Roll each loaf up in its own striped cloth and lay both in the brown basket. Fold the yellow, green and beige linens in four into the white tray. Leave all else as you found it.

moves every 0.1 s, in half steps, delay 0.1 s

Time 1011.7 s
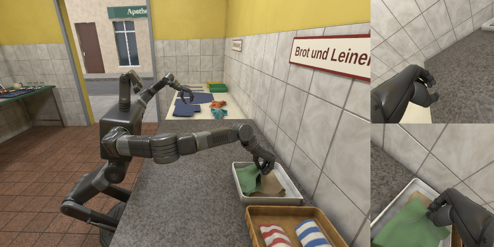C524 R581630411504600500600496496000t518539624i522552626m506549626r488547621l472549609e480585386 L501603576520597486402521502021t515471624i521435625m504436625r487435621l472433609e414601625

R508500499500498498500
R514502500499498494500
R516504500499498492500
R516506500499500492500
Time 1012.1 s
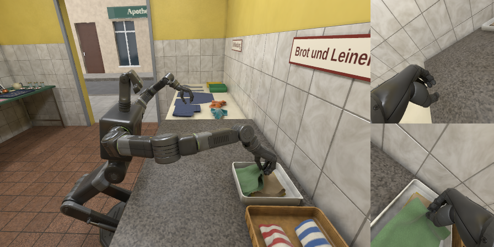C524 R584631411507600499600493497000t518539624i522552626m506549626r488547621l472549609e481586387 L501603576520597486402521502021t515471624i521435625m504436625r487435621l472433609e414601625

R516506500501500492500
R516508500501498492500
R518508500499498492500
R516508500499498492500
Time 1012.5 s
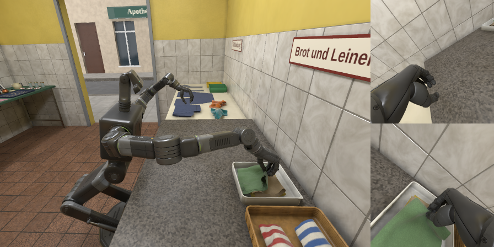C524 R588633411513599499599487498000t518539624i522552626m506549626r488547621l472549609e482588388 L501603576520597486402521502021t515471624i521435625m504436625r487435621l472433609e414601625

R516508500499498494500
R514510498501498494500
R514510500501498494500
R512512499501500494500
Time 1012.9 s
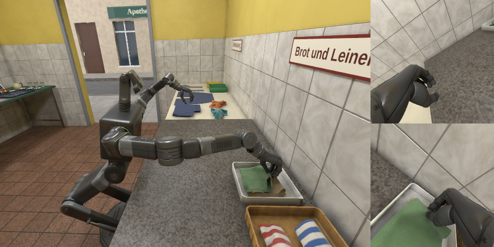C524 R592635411517599500599483499000t518539624i522552626m506549626r488547621l472549609e484590390 L501603576520597486402521502021t515471624i521435625m504436625r487435621l472433609e414601625

R510510499501500494500
R508506499501498494500
R504504498
R502502500500500498500
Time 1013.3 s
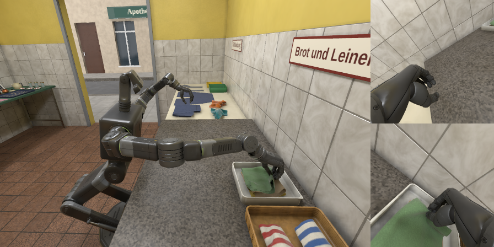C524 R594637411520598500598480500000t518539624i522552626m506549626r488547621l472549609e485592390 L501603576520597486402521502021t515471624i521435625m504436625r487435621l472433609e414601625

hold
hold
hold
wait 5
R500498498t501529486i497480491m499492494r500502501l500502500
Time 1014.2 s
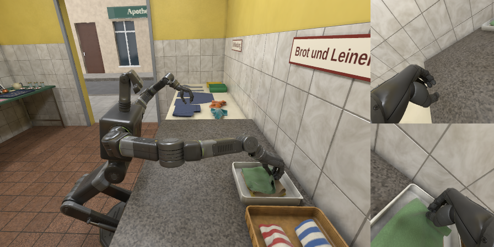C524 R594637411520598500598480500000t518539624i522552626m506549626r488547621l472549609e485592390 L501603576520597486402521502021t515471624i521435625m504436625r487435621l472433609e414601625

R504498498t499512495i499495497m499504498r500509501l499507501
R504498498t497493499i499511500m499510498r499521502l499518501
R504496498t497487500i499515500m500516500r500515500l500518500
R504496498t497484501i499517499m500516500r501508499l501513499
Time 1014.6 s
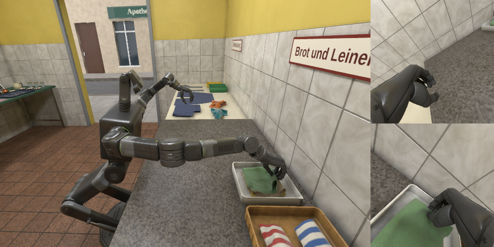C524 R596637411520598500598480500009t516535623i521560626m504558624r487564623l471565610e486593392 L501603576520597486402521502021t515471624i521435625m504436625r487435621l472433609e414601625

R504498498t499490501i500508499m500511501r501504499
R506498499t500497501m500504501
R506498499i500498500
R504498498t500501500m500499500
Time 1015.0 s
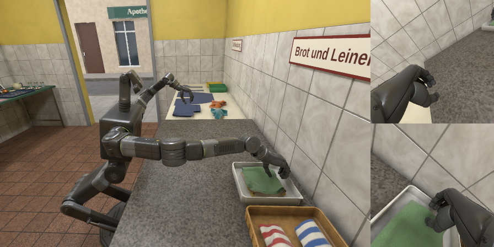C524 R597637411520598500598480500028t515525624i521568625m504568626r488567622l472570609e487593394 L501603576520597486402521502021t515471624i521435625m504436625r487435621l472433609e414601625

R504498498
hold
hold
hold
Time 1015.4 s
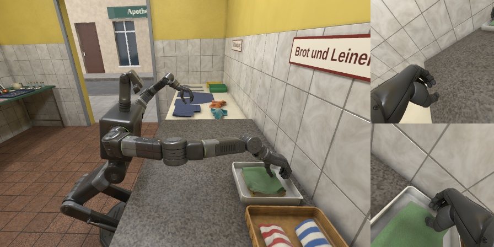C524 R598637411520598500598480500026t515526624i521567625m504567625r488568622l472570609e487594395 L501603576520597486402521502021t515471624i521435625m504436625r487435621l472433609e414601625

hold
hold
R496496498
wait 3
R498482500t500494500i500506500m500506500r500507500l500506500
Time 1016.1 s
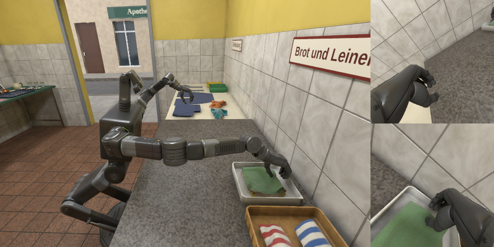C524 R598637411520598500598480500026t515526624i521567625m504567625r488568622l472570609e487594394 L501603576520597486402521502021t515471624i521435625m504436625r487435621l472433609e414601625

R494466499500500498500t500488500i500512500m500512500r500511500l501511500
R490450499r500511500
R484446498498500498500l500506500
R478444498500500496500
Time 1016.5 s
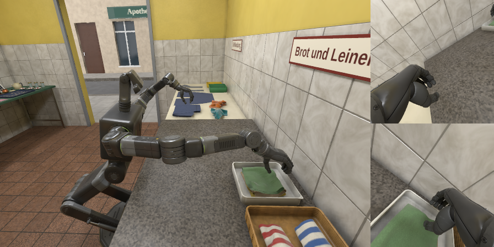C524 R597628411522598499598478500049t515515624i521579625m504579625r488579622l473581609e486589393 L501603576520597486402521502021t515471624i521435625m504436625r487435621l472433609e414601625

R472450497
R464452496
R458454497e469466470
R450456497500500498500
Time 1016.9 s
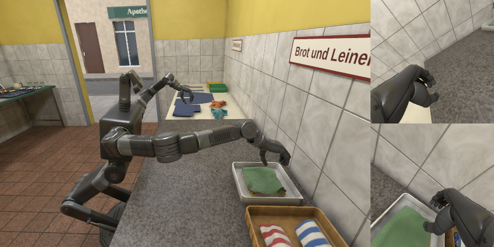C524 R590618411523597500597477500050t515514624i521579625m504579625r488580622l472582609e480583386 L501603576520597486402521502021t515471624i521435625m504436625r487435621l472433609e414601625

R444462496
R442468494
R442470494
R444474496500498500500
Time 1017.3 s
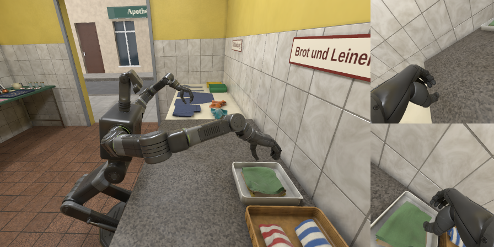C524 R578611410524597500597476500050t515514624i521579625m504579625r488580622l472582609e471579378 L501603576520597486402521502021t515471624i521435625m504436625r487435621l472433609e414601625

R444476496500498498500
R444478496
R444480496500498498500
R442482496
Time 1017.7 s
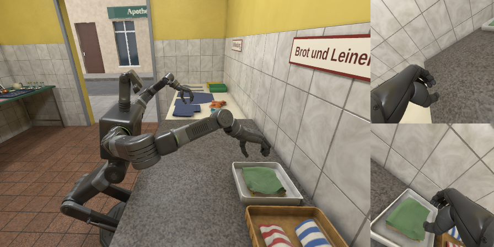C524 R566607409526597500597474501050t515514624i521579625m504579625r488580622l472582609e462579370 L501603576520597486402521502021t515471624i521435625m504436625r487435621l472433609e414601625

R440482495500498500500
R438484495500498500500
R438486495500498498500
R442490496500498498500e458506475
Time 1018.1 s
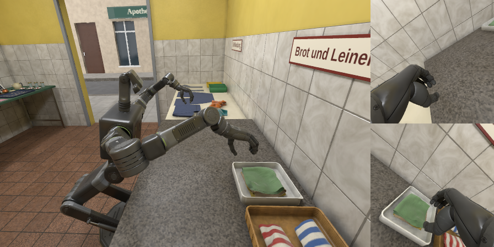C524 R554604408527596500596473502050t515514624i521579625m504579625r488580622l472582609e453581363 L501603576520597486402521502021t515471624i521435625m504436625r487435621l472433609e414601625

R448492496
R458496497
R470496497500498500500
R482498498
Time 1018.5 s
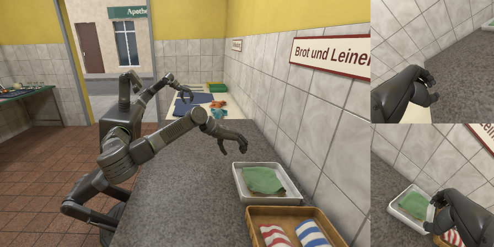C524 R545603407528596500596472503050t515514624i521579625m504579625r488580622l472582609e447582360 L501603576520597486402521502021t515471624i521435625m504436625r487435621l472433609e414601625

hold
hold
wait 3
R500498500
hold
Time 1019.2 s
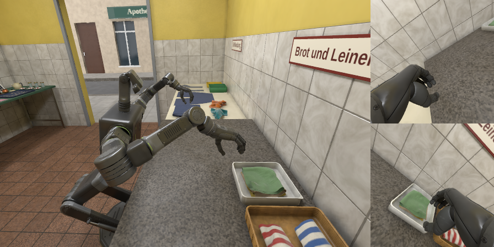C524 R544603407528596501596472504050t515514624i521579625m504579625r488580622l472582609e446583359 L501603576520597486402521502021t515471624i521435625m504436625r487435621l472433609e414601625

hold
hold
R484498502
R469496505500500502500
R455492507
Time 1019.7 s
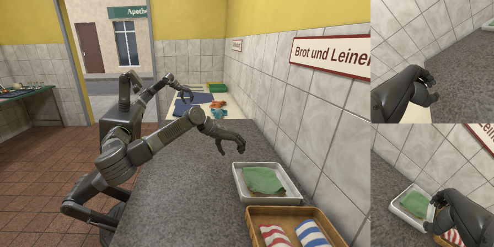C524 R543603408528596500596472504050t515514624i521579625m504579625r488580622l472582609e445583359 L501603576520597486402521502021t515471624i521435625m504436625r487435621l472433609e414601625

R445492510
R441492510500500502500
R441492510502500504500
R439492509
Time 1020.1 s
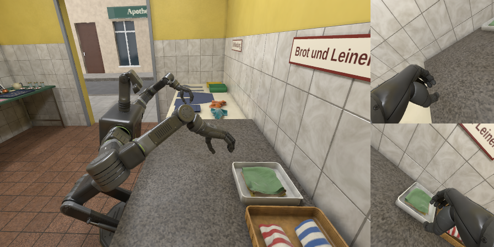C524 R531602410526596501596474503050t515514624i521579625m504579625r488580622l472582609e440586356 L501603576520597486402521502021t515471624i521435625m504436625r487435621l472433609e414601625

R443492510500500504500
R455494507
R467496506
R483498504
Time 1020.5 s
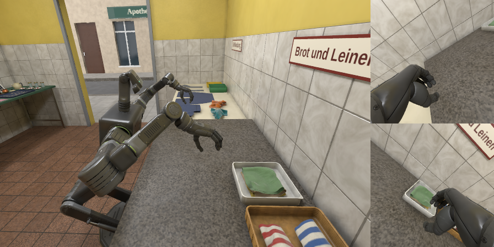C524 R520600411525597500597475503050t515514624i521579625m504579625r488580622l472582609e436588354 L501603576520597486402521502021t515471624i521435625m504436625r487435621l472433609e414601625

hold
hold
hold
hold
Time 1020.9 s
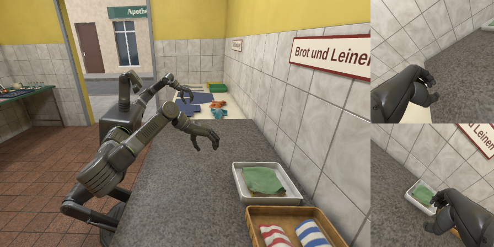C524 R519600412524597501597476503050t515514624i521579625m504579625r488580622l472582609e436588354 L501603576520597486402521502021t515471624i521435625m504436625r487435621l472433609e414601625

hold
hold
hold
hold
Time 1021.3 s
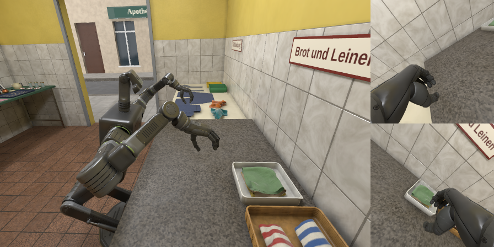C524 R519600412524597501597476503050t515514624i521579625m504579625r488580622l472582609e436588354 L501603576520597486402521502021t515471624i521435625m504436625r487435621l472433609e414601625

hold
hold
hold
hold
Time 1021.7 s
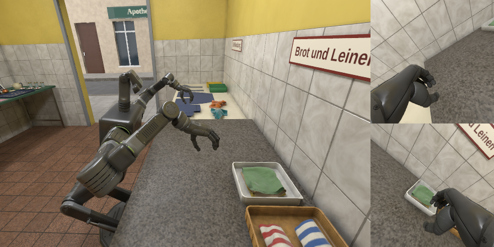C524 R519600412524597501597476503050t515514624i521579625m504579625r488580622l472582609e436588354 L501603576520597486402521502021t515471624i521435625m504436625r487435621l472433609e414601625

done
